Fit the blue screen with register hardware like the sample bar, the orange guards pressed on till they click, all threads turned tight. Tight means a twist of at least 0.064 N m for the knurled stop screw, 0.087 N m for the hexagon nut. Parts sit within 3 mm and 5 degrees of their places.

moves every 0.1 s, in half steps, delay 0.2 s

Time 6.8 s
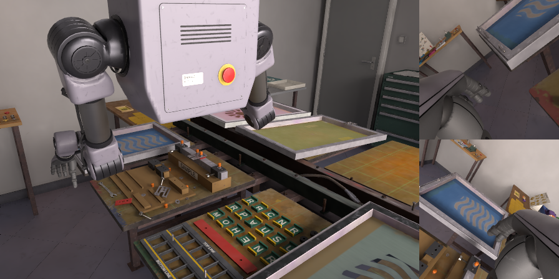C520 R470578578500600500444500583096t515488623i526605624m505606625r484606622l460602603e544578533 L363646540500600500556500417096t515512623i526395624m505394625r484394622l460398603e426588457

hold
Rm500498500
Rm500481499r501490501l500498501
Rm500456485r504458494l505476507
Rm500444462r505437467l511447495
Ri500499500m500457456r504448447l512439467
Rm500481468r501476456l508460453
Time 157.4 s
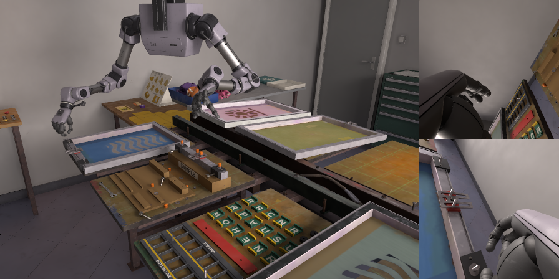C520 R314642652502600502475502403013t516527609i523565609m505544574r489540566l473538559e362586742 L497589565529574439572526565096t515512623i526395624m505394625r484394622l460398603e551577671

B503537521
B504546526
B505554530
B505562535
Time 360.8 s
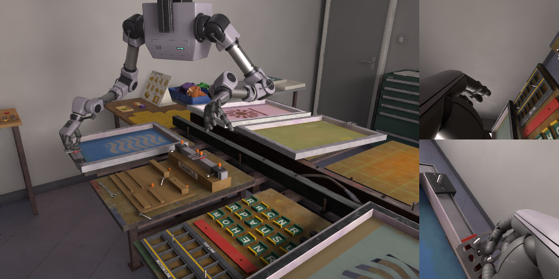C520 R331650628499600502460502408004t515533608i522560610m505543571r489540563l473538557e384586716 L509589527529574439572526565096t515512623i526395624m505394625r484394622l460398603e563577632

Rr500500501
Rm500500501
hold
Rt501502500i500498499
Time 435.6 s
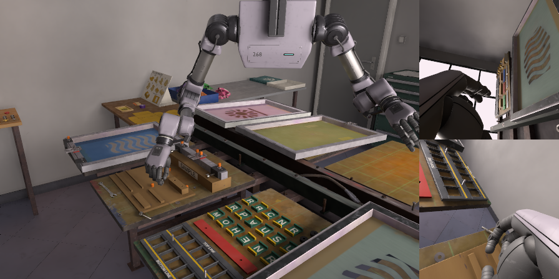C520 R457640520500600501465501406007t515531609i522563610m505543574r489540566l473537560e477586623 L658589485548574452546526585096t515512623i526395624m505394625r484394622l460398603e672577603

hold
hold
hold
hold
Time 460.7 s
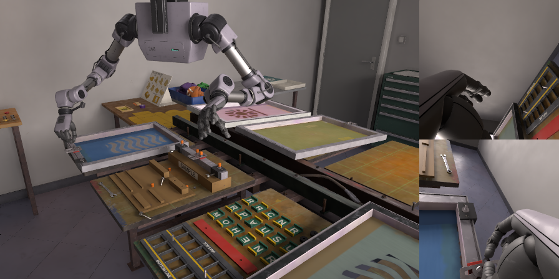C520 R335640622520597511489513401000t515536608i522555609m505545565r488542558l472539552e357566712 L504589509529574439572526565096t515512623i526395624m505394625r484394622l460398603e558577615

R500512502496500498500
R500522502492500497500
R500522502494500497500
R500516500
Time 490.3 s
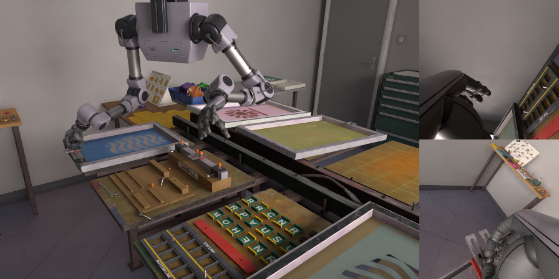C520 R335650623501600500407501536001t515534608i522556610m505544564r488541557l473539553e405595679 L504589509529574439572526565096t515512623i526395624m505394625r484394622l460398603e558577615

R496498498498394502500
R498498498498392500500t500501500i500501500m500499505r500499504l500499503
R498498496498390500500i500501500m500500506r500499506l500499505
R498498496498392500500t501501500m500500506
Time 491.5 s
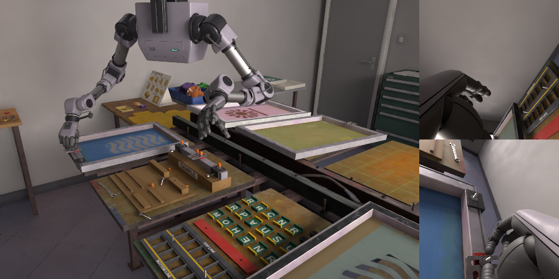C520 R334650622500600501497500400004t516533608i522560610m505543574r489540566l473538559e369573713 L504589509529574439572526565096t515512623i526395624m505394625r484394622l460398603e558577615

R500500500500502500500t500501500i500499500
R500502500500504500500t500504500i500495500
R500502500500506500500t500505500
R500500500500514500500i500495500
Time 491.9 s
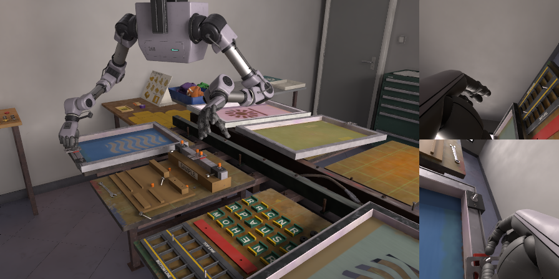C520 R334650622500600500497500400003t516533608i522559610m505543574r489540566l473538559e368573713 L504589509529574439572526565096t515512623i526395624m505394625r484394622l460398603e558577615

R498500502500546500500t500499500i500499500
R500502502500584500500t501502498i500497498
R504504504500610500500t501503497i500496497m500500497r500500498l500500498
R504502504500622500500t501505498r500500497
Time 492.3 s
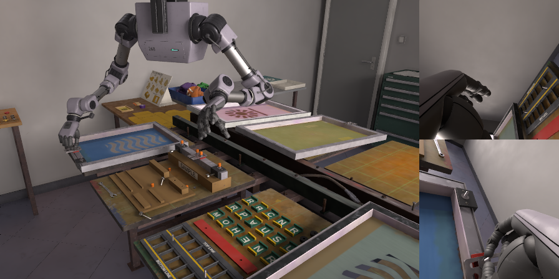C520 R334649622501600500475500403000t515535609i522555610m505543574r489540566l473538559e372574714 L504589509529574439572526565096t515512623i526395624m505394625r484394622l460398603e558577615

R502502504502624500500i500495497m500500497l500500497
R504502504502628500500t501506498i500494497m500500497r500500497
R504502504502630502500t501507497i499493497m500500497r500500497l500500498
R504502502502628502500m500500497l500500498
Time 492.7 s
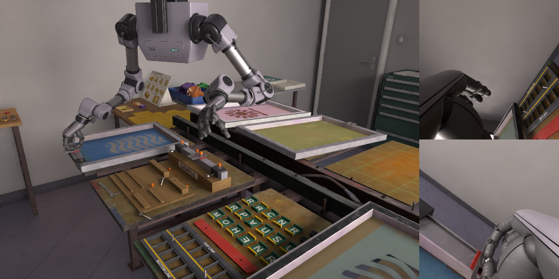C520 R334650623502600500411501454000t515535608i522556609m505543571r489540563l473538557e395586706 L504589509529574439572526565096t515512623i526395624m505394625r484394622l460398603e558577615

R506502503502626500500t502508496i499492496m500500497r500500497l500500498
R506504501502628500500
R506502499502592500500t503509496m500500497r500501497l500501498
R504502498504546500500
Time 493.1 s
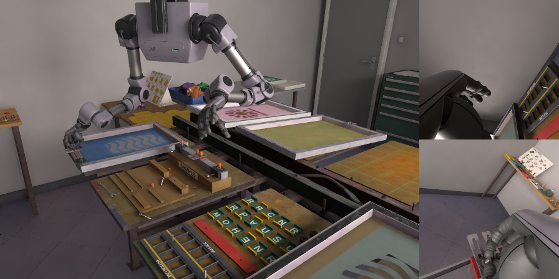C520 R335649623500600498409501541000t514535608i522554609m505544567r489540559l473538554e406594683 L504589509529574439572526565096t515512623i526395624m505394625r484394622l460398603e558577615

hold
Rm500501498r500501499l500501498
Rt503508496r500501499
R500502500500498498500t502504498i500497498m500500499l500500499
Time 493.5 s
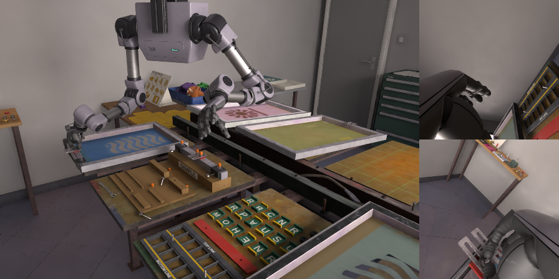C520 R336649623499600500426500567000t514536608i522554609m505544564r488542557l472539552e403596672 L504589509529574439572526565096t515512623i526395624m505394625r484394622l460398603e558577615

R500502500500494498500t500499500i500501500m500499501r500499501l500499501
R498502500500462500500r500499501
R496502500500420500500i500501500
R498502502500394500500t500498500i500501500
R496502502500382500500t500497500i500502500
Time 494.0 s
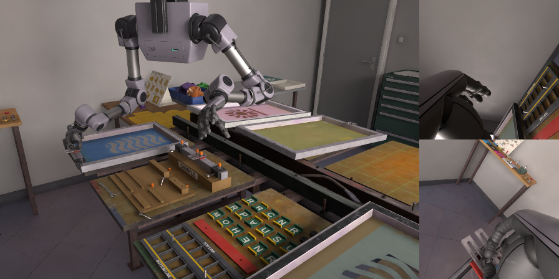C520 R335650623500600499415500553000t514535608i522555609m505543564r488541557l473538552e404596675 L504589509529574439572526565096t515512623i526395624m505394625r484394622l460398603e558577615

R496500500498384500500t500497500i500503500
R498500498498382500500t500499500i500503500
R498498498498384500500i500503500m500500504r500499504l500500503
R498498496498382500500t501501500m500500506r500499506l500499505
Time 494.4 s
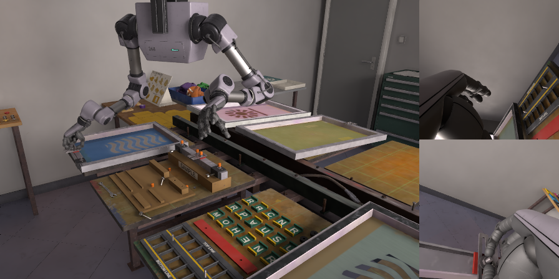C520 R335650623501600500403501476003t514532608i522558609m505543564r488541557l473538552e403591695 L504589509529574439572526565096t515512623i526395624m505394625r484394622l460398603e558577615

R498498496498386500500m500500506
R500498496498390500500m500500506r500500505l500500504
R500498496496416500500
R498496498498458498500t501500500l500500502
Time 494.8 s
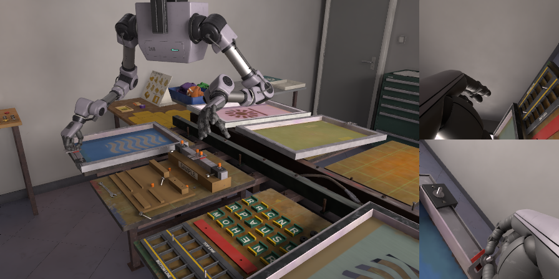C520 R334650622500600501451501413004t515533608i522560609m505543570r489540563l473537557e386582711 L504589509529574439572526565096t515512623i526395624m505394625r484394622l460398603e558577615

R500500500498488498500r500500501
R502500500m500500501
hold
hold
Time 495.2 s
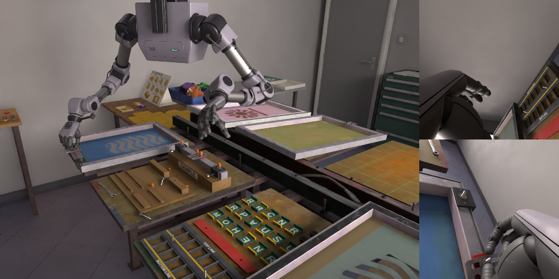C520 R334650622500600500477500403004t516533608i522560609m505543573r489540565l473538559e374576713 L504589509529574439572526565096t515512623i526395624m505394625r484394622l460398603e558577615

Rt500504500i500497500
Rt500505500i500495500
R500500500502502500500
R500500500502506500500t500500501i500495500
R500502502500532500500t500500499i500499499
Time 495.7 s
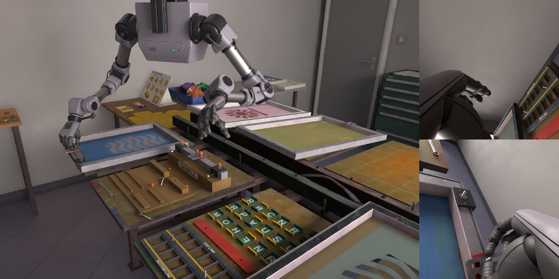C520 R334650622501600500477500403000t516536608i522557609m505543574r489540566l473538559e374575714 L504589509529574439572526565096t515512623i526395624m505394625r484394622l460398603e558577615

R500502504500572500500t501503498i500497498m500500498r500500499l500500499
R504504504500602500500m500500497r500500497l500500498
R504502504500614500500t501504498i500495497m500500497l500500497
R504502504500614500500t501505498i500494497m500500497r500500497
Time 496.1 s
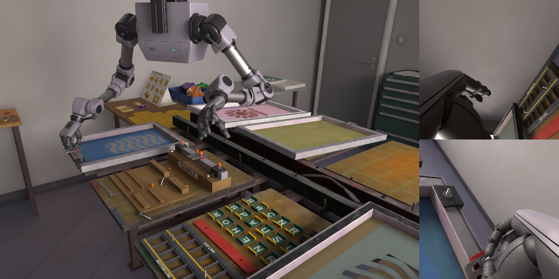C520 R334650622501600500447501416000t516536608i522556609m505543573r489540565l473538559e381579713 L504589509529574439572526565096t515512623i526395624m505394625r484394622l460398603e558577615

R504502502500616502500m500500497r500500497l500500498
R504502502502616502500t500506498i499493497m500500497l500500498
R504502502502618500500t501507497m500500497r500500497l500500498
R504502500502616500500t501508497i499492496m500500497r500501497l500500498
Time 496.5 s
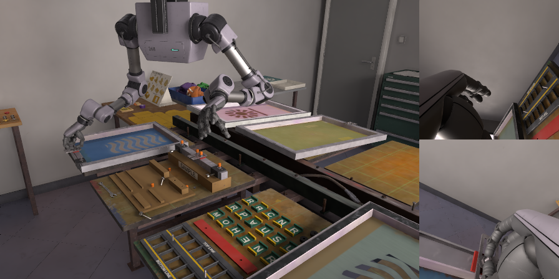C520 R335650623501600499402501480000t516536608i522556609m505543569r489540561l473538556e401589699 L504589509529574439572526565096t515512623i526395624m505394625r484394622l460398603e558577615

R504502500502616500500m500500497l500501498
R504502500502594500500
R502502500502550500500m500501498r500501498l500501498
R500502500502514500500
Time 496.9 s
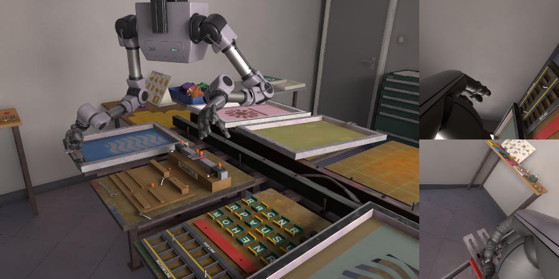C520 R336650623500600499418501557000t515536608i522555609m505543566r488541558l473538553e405595678 L504589509529574439572526565096t515512623i526395624m505394625r484394622l460398603e558577615

R500502502
Rt502509496m500501498r500501499l500501499
R500502502500498500500t501504498i500496498m500500499
R498502500500496500500t499500500i500499500m500500501r500500501l500500501
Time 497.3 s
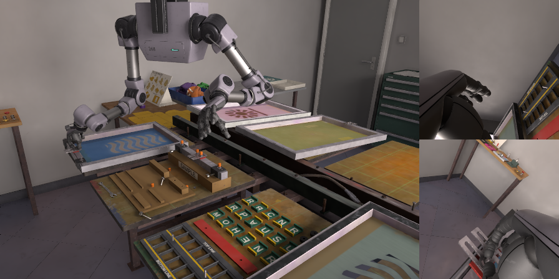C520 R336650623500600499426500567000t515536608i522555609m505544564r488542556l473539552e403596672 L504589509529574439572526565096t515512623i526395624m505394625r484394622l460398603e558577615

R498502500500472500500t500499500i500501500r500499501l500499501
R496502500500434500500t500499500m500500501
R496502502500406500500t501498500i500502500
R496502502500396500500i500502500
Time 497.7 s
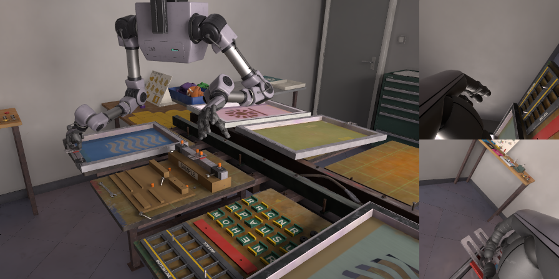C520 R335650623500600499417500556000t514535608i522555609m505544565r488542557l473539552e404596674 L504589509529574439572526565096t515512623i526395624m505394625r484394622l460398603e558577615

R496500500500394500500t500497500i500503500
R498498498498394500500
R498498496498392500500t500499500i500502500m500499502r500499502l500500502
R498498498498394500500t500501500m500499505r500499505l500499504
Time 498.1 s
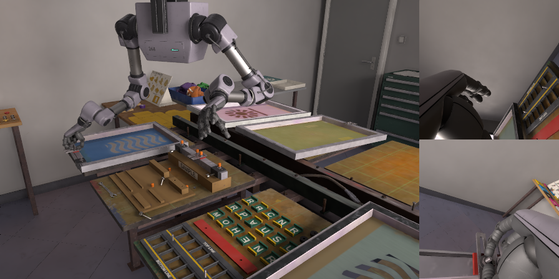C520 R335650623501600501401501487004t515533608i522558609m505544564r488542557l473539552e405592691 L504589509529574439572526565096t515512623i526395624m505394625r484394622l460398603e558577615

R498498496498394500500t501501500m500499507r500499505l500499505
R498498496498394500500m500500506r500499506l500499505
R498498496498394498500m500500505r500499505
R500498496498392498500
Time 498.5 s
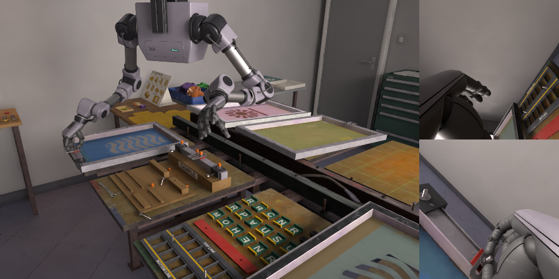C520 R334650622500600501436501423004t515533608i522560609m505543570r489540562l473538557e391584708 L504589509529574439572526565096t515512623i526395624m505394625r484394622l460398603e558577615

R500498496496418498500
R500498496496458498500
hold
R500498500500498500500
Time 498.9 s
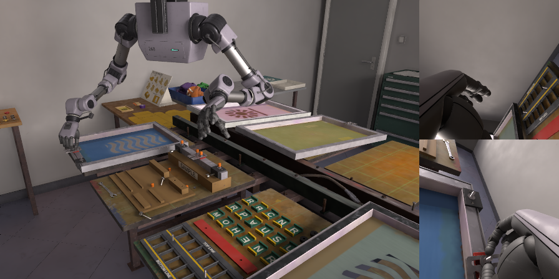C520 R334650622500600500494500400004t516533608i522560609m505543574r489540566l473537559e371574713 L504589509529574439572526565096t515512623i526395624m505394625r484394622l460398603e558577615

hold
hold
Rt500503500i500497500
R500500498500502498500t500505500i500495500
R500500498500504500500
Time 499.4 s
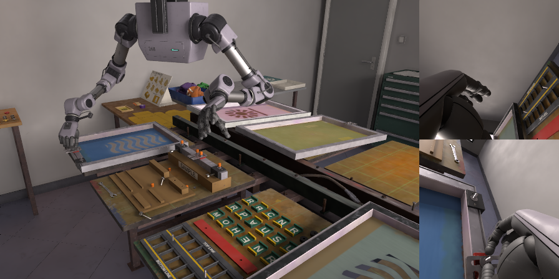C520 R334650622500600500497500400004t516533608i522559609m505543574r489540566l473537559e368573713 L504589509529574439572526565096t515512623i526395624m505394625r484394622l460398603e558577615

R500502500500514500500t500504500i500495500
R500502502500548500500t500499500i500499500
R500502504500584500500t501503498i500497498m500500499r500501499
R502504504500608500500i500496497m500500497r500501498l500501498
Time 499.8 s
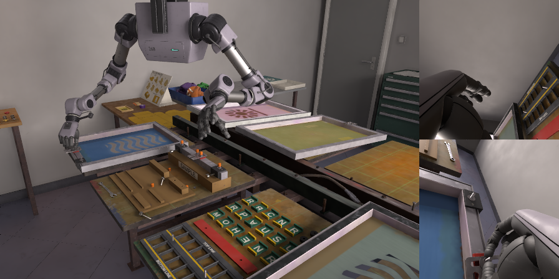C520 R334650622501600500489500401000t515536609i522555610m505543574r489540566l473537559e370573713 L504589509529574439572526565096t515512623i526395624m505394625r484394622l460398603e558577615

R503504506502620500500t501505497i500495497r500500497l500500498
R504502504502626500500t501506497i500494497m500500497r500500497l500500497
R504502504502630502500m500500497r500500497l500500498
R504502504500628502500t501507497i499493496m500500497r500500497l500500498
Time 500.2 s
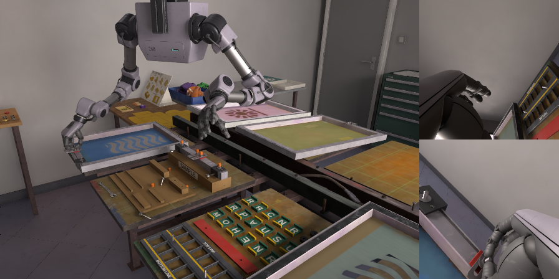C520 R334650622502600500423501436000t515535608i522555609m505543571r489540563l473538557e390583709 L504589509529574439572526565096t515512623i526395624m505394625r484394622l460398603e558577615

R506502503502626502500t501508497i499492496m500500497r500500497l500500498
R506502503502630500500
R506502501502626500500t502509496m500500497r500501497l500501498
R504502500502590500500
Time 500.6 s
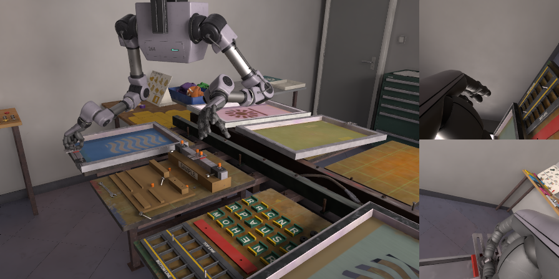C520 R335650623501600499402501521000t515536608i522555610m505543568r489540560l473538555e405593689 L504589509529574439572526565096t515512623i526395624m505394625r484394622l460398603e558577615

R502502500504542500500
Ri499492495m500501498r500501498l500501498
hold
R500502500500500500500i499492496r500501499
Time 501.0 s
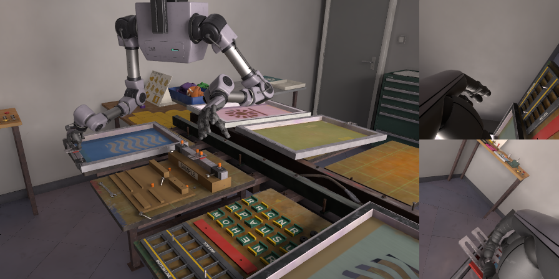C520 R336650623500600499426500567000t515536608i522555610m505543565r488541557l473539553e403596673 L504589509529574439572526565096t515512623i526395624m505394625r484394622l460398603e558577615

R500502500500498500500t501504498i500497498l500500501
R500502500500494500500t500499500i500501500m500499501r500499501
R498502500500466500500
R496502500500428500500i500501500
R496502502500400500500t500498500i500501500
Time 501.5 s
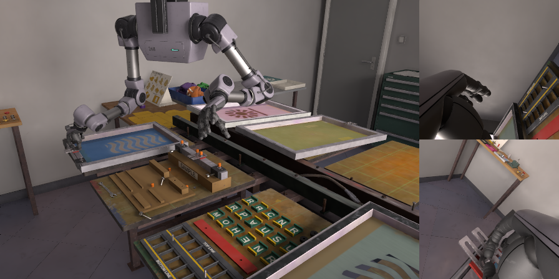C520 R335650623500600499424500566000t515535608i522555609m505544564r488542556l472539552e403596673 L504589509529574439572526565096t515512623i526395624m505394625r484394622l460398603e558577615

R496500502500392500500t500497500i500503500
R498500500498396500500t500497500i500503500
R498498498498396500500t500498500i500503500m500500501r500500501
R498498498498394500500t501500500i500502500m500500505r500499504l500499503
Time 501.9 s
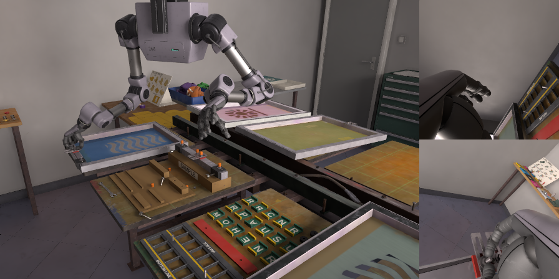C520 R335650623501600500401501511002t514533608i522557610m505543565r488541557l472539553e405593688 L504589509529574439572526565096t515512623i526395624m505394625r484394622l460398603e558577615

R496498498498394500500t501501500m500500506r500499506l500499504
R498498496498392500500m500500506r500499506l500499505
R498498496498392500500m500500505r500500505l500499504
R500498496498394500500
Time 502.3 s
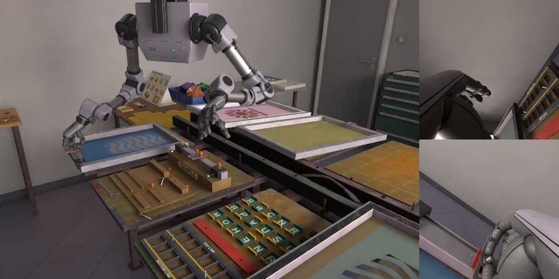C520 R334650622501600501419501441004t515532608i522560610m505543569r489540560l473538555e395586705 L504589509529574439572526565096t515512623i526395624m505394625r484394622l460398603e558577615

R500498496498396500500r500500502
R500498498498424498500
R500498498498462498500
hold
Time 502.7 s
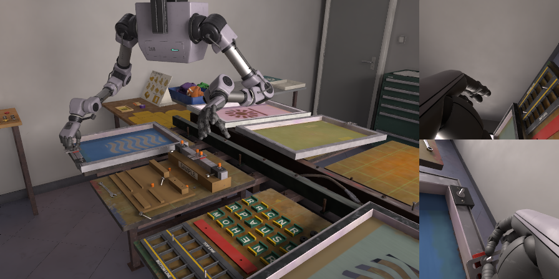C520 R334650622500600501481501402004t515533608i522560610m505543574r489540565l473537559e374576713 L504589509529574439572526565096t515512623i526395624m505394625r484394622l460398603e558577615

hold
R500498500500502500500i500499500
R500500500500504500500t500504500i500496500
R502500500500504500500t500505500i499495500
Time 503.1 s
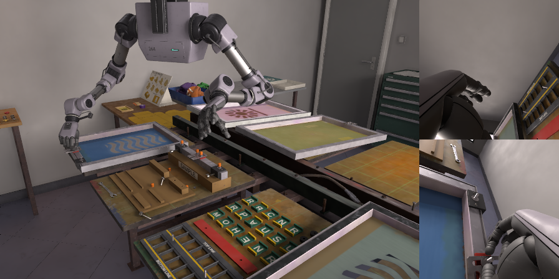C520 R335650622500600500497500400004t515533608i522560610m505543574r489540566l473537559e369573713 L504589509529574439572526565096t515512623i526395624m505394625r484394622l460398603e558577615

R500500500500512500500i499495500
R498500502500548500500t500499500i499495500
R500502502500586500500t500500499i500498499
R504504504500608500500t501504498i500496497m500500499r500500499l500500499
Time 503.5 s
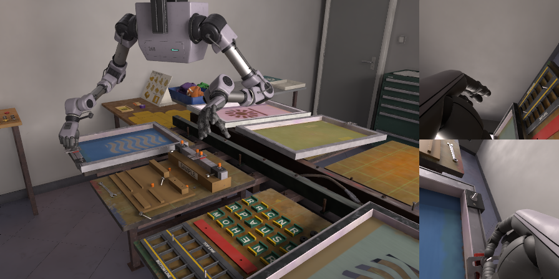C520 R334650622500600500493500400000t515536608i522556610m505543574r489540566l473537559e370574713 L504589509529574439572526565096t515512623i526395624m505394625r484394622l460398603e558577615

R503504506500622500500m500500497r500500497l500500498
R501502506500626500500t501507497i499493496l500500497
R503502506502628502500m500500497r500500497
R504502504502630502500t501507497i499492495m500500497r500500497l500500498
